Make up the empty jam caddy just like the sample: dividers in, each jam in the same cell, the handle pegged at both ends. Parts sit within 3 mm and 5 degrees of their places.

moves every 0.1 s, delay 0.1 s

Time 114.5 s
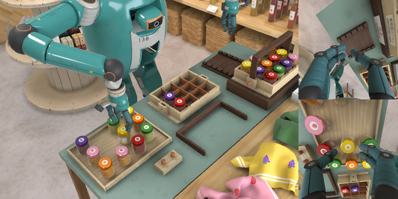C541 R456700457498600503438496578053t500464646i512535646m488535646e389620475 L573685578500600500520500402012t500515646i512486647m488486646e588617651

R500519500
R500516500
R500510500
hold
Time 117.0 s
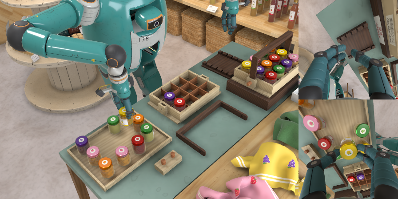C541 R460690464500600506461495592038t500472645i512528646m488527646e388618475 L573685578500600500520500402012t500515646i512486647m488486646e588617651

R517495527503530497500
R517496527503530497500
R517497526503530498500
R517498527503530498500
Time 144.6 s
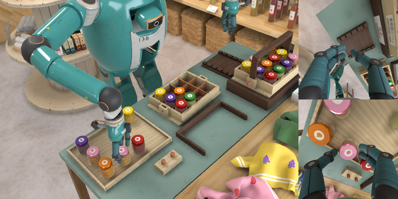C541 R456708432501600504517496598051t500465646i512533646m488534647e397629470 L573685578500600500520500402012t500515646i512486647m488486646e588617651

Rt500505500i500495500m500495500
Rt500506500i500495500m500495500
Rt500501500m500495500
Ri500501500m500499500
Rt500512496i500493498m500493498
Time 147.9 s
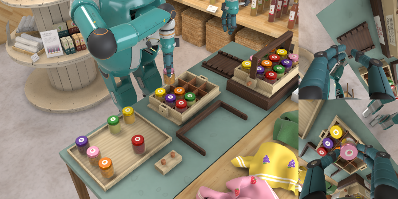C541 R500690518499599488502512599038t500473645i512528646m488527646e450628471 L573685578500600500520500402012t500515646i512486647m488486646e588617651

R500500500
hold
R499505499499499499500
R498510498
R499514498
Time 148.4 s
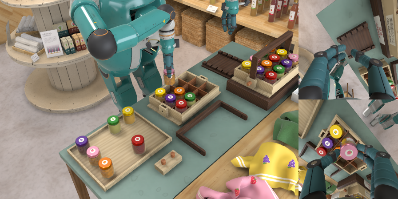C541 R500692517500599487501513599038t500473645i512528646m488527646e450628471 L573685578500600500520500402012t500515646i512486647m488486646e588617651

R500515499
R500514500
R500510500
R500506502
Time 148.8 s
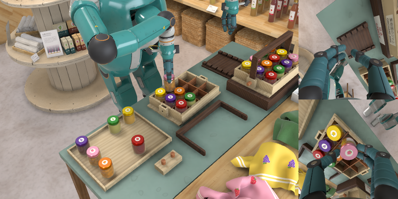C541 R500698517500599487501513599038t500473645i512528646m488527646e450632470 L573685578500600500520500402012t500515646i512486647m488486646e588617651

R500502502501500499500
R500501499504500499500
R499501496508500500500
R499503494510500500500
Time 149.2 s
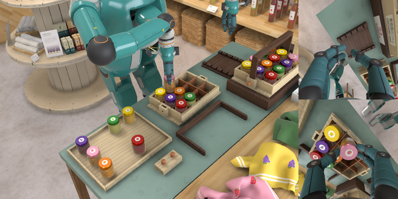C541 R500699517501600491501509600038t500473645i512528646m488527646e448634470 L573685578500600500520500402012t500515646i512486647m488486646e588617651

R500505493509500500500
R500509494507500500500t500526491i500477493e487504498
R500512497504500499500e492505499
R500513498502500499500
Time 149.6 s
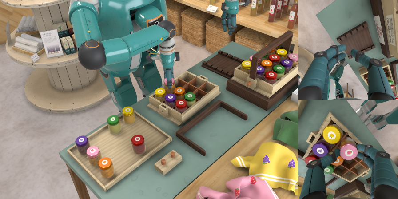C541 R500702515501600504501496600038t500473645i512528646m488527646e441636468 L573685578500600500520500402012t500515646i512486647m488486646e588617651

R499513500
R500508500500500500500
R500506500
hold
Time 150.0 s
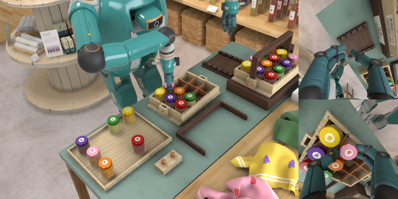C541 R500707515501600505501495600038t500472645i512527646m488527646e440639468 L573685578500600500520500402012t500515646i512486647m488486646e588617651

hold
R499502500t500520494i500483495m500483495
Rt500507499i500494499m500494499
Rt500499500i500501500m500501500
Rt500498500i500502500m500502500
Rt500497500i500503500m500503500
Rt500496500i500504500m500504500
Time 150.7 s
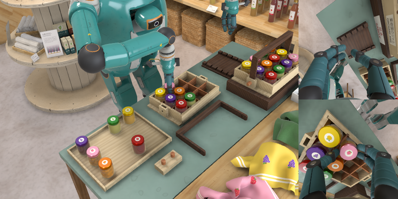C541 R500708515501600505501495600043t500470645i512530646m488529647e440639468 L573685578500600500520500402012t500515646i512486647m488486646e588617651

R500500500t500494500i500506500m500506500
Rt500496500i500504500
Rm500503500
Rt500499500
R500498500
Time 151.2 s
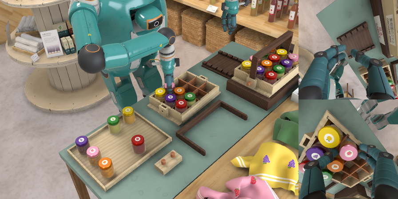C541 R500708515501600505501495600053t500465645i512534646m488535647e440639468 L573685578500600500520500402012t500515646i512486647m488486646e588617651

R498492498
R495485495
R485484487
R473487478500499500500
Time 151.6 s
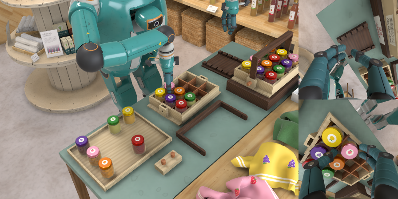C541 R499704514501600505501495600053t500464645i512534646m488535647e439637468 L573685578500600500520500402012t500515646i512486647m488486646e588617651

R464491471500498500500
R459493467
R457496465500499501500
R457499465500498501500
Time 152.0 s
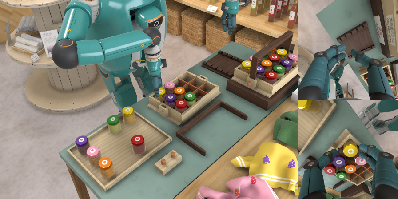C541 R485700502501600505499495600053t500464645i512534646m488535647e418631466 L573685578500600500520500402012t500515646i512486647m488486646e588617651

R458500465
R458500465
R457500465499499501500
R457500465499498501500
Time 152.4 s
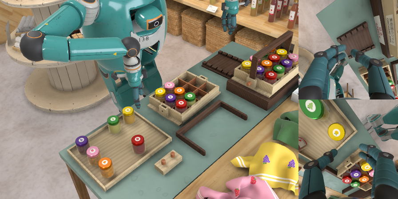C541 R467700486501600505498495600053t500464645i512534646m488535647e395624471 L573685578500600500520500402012t500515646i512486647m488486646e588617651

R457500465500498500500
R457500464500498500500
R457500465
R457500465499498501500
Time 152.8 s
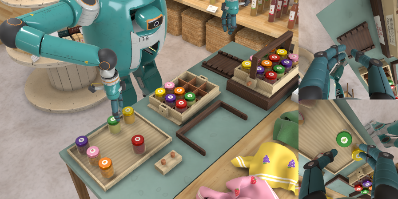C541 R448700471500600505495495600053t500464645i512534646m488535647e379617481 L573685578500600500520500402012t500515646i512486647m488486646e588617651

R457500465
R458500466
R462500470500499500500
R468500474499498500500
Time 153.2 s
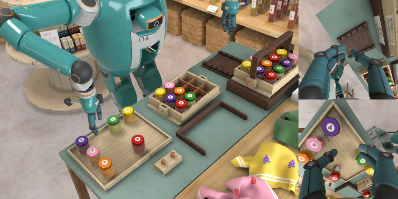C541 R430700456500600504493496600053t500464645i512534646m488535647e372611488 L573685578500600500520500402012t500515646i512486647m488486646e588617651

R476500481
R484500487
R492500494500500501500
hold
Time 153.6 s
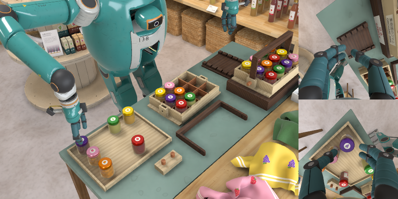C541 R420699447500600504491496600053t500464645i512534646m488535647e370610490 L573685578500600500520500402012t500515646i512486647m488486646e588617651

hold
R501500500
hold
R501504500
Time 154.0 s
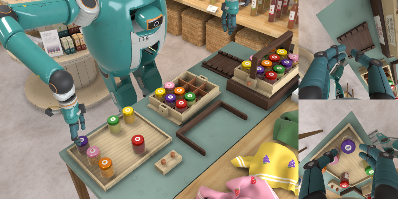C541 R419699446500600504491496600053t500464645i512534646m488535647e370610490 L573685578500600500520500402012t500515646i512486647m488486646e588617651

R501512501
R501518501
R500518500
R500513500
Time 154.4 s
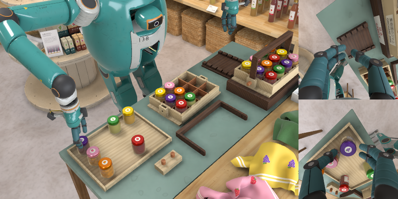C541 R420705446500600504491496600053t500464645i512534646m488535647e371612488 L573685578500600500520500402012t500515646i512486647m488486646e588617651

hold
R500501500
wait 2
Rt500505500i500495500m500495500
hold
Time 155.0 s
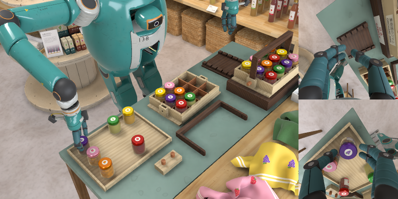C541 R420707446500600504491496600053t500464645i512534646m488535647e371613487 L573685578500600500520500402012t500515646i512486647m488486646e588617651

Rt500505500m500495500
Rt500505500i500495500m500495500
Rt500505500i500495500m500495500
Rt500499500m500495500
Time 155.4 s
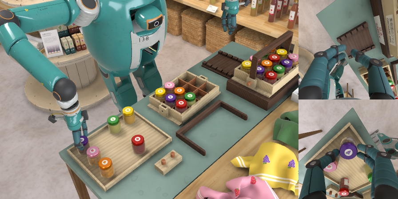C541 R420707446500600504491496600042t500469646i512529646m488529647e371613487 L573685578500600500520500402012t500515646i512486647m488486646e588617651

Rt500501500i500499500m500499500
Rt500512497i500492498m500492498
Rt500524493i500485496m500485496
Rt500530488i500479493m500479493
R500495500t500528489
R500487500t500528489i500477493m500477493
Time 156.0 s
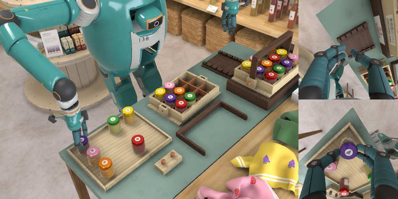C541 R420707446500600504491496600038t500472645i512528646m488527647e371613488 L573685578500600500520500402012t500515646i512486647m488486646e588617651

R501475500
R501465501
R508462504
R522467510501500501500
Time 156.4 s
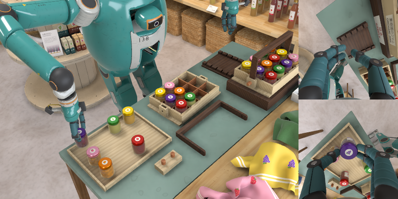C541 R420695447500600504491496600038t500473645i512528646m488527647e370609490 L573685578500600500520500402012t500515646i512486647m488486646e588617651

R535478517501501502500
R544491521500502502500
R549498524500501502500e521512478
R550500524501501502500e526513475
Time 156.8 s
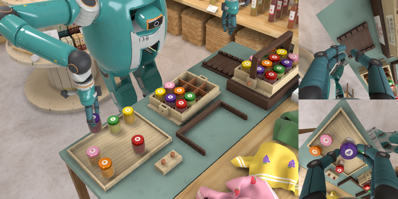C541 R435688455497600504493496600038t500473645i512528646m488527647e372610488 L573685578500600500520500402012t500515646i512486647m488486646e588617651

R550499524501501502500e532513474
R549500525501502502500
R550500525500501502500
R550499525500501502500
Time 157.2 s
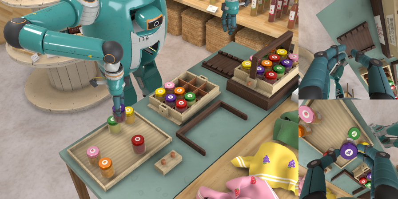C541 R457688466494600504495495600038t500473645i512528646m488527647e386616477 L573685578500600500520500402012t500515646i512486647m488486646e588617651

R549500525
R549500524500501501500
R549500525500502502500
R550499525500502502500e557508491
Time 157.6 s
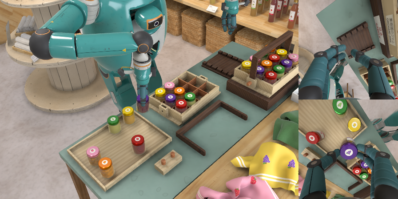C541 R478688477491599504497495600038t500473645i512528646m488527647e406623468 L573685578500600500520500402012t500515646i512486647m488486646e588617651

R549500525500501502500e557505496
R549500525501501502500e556505500
R549499524500501502500
R548500524500501502500
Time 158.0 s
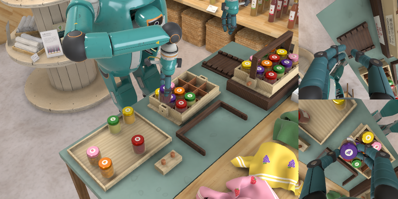C541 R499688488487599505499495600038t500473645i512528646m488527647e431626467 L573685578500600500520500402012t500515646i512486647m488486646e588617651

R548499524500501501500
R549500525500501501500
R545501523500501501500
R539501520500501501500e542500521
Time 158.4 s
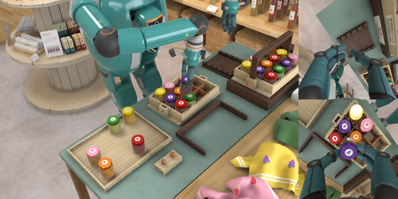C541 R520688499484599505501495600038t500473645i512528646m488527647e455628473 L573685578500600500520500402012t500515646i512486647m488486646e588617651

R530503515500501501500e532499518
R520506510
R511507505500501500500
hold
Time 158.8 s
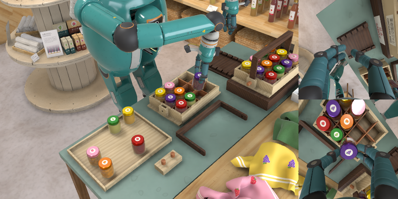C541 R531690505483598506502494600038t500473645i512528646m488527647e469629480 L573685578500600500520500402012t500515646i512486647m488486646e588617651

R501500501
hold
hold
R500503500
